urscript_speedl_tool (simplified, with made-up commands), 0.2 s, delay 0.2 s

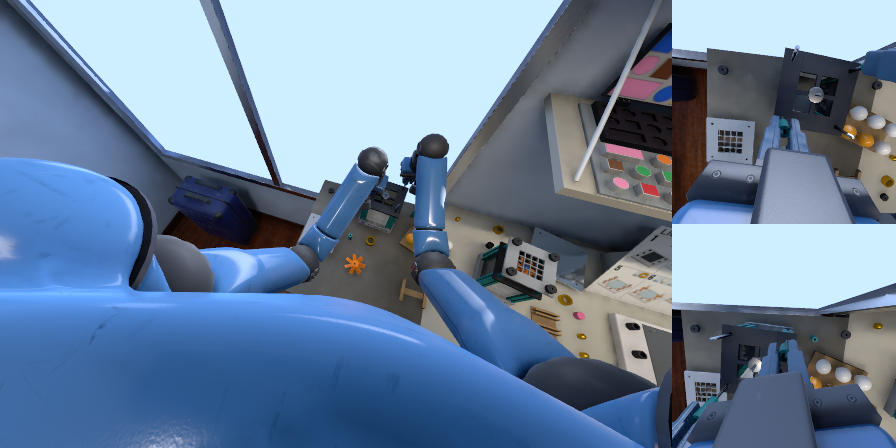R 262 653 511, 3 95 30, 100 0 -10, 15. L 119 649 455, 11 96 27, 92 0 -39, 15. Base. Camera 872, 0 89 45, 100 0 0

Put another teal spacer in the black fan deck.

right: speedl(in_tool([-0.011, 0.000, 0.035, 0.00, 0.00, 0.00]), a=5)
right: rq_move(255)
left: speedl(in_tool([0.000, -0.004, -0.009, 0.00, 0.00, 0.00]), a=5)
left: rq_move(255)
set_base([0.000, 0.000, 0.00])
